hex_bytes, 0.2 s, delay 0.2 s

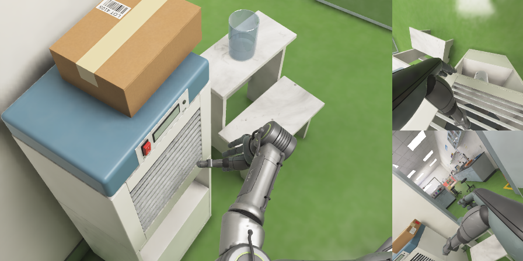R 654 723 970, -94 19 -30, -31 -2 95, 114, tips 18 -13 147, 25 124 148, 5 125 149, -15 125 145, -33 123 122. L 17 1090 582, -88 48 6, -45 -78 -43, 114, tips 10 18 144, 26 -129 146, 5 -135 148, -16 -136 142, -37 -131 117. Camera 1447, -3 84 54, 100 3 0

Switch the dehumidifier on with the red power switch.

8008007FF80080080000080080080080080080080080080080080080080080080085EA567C5783872944000800800800800800800800800800800800800800800800
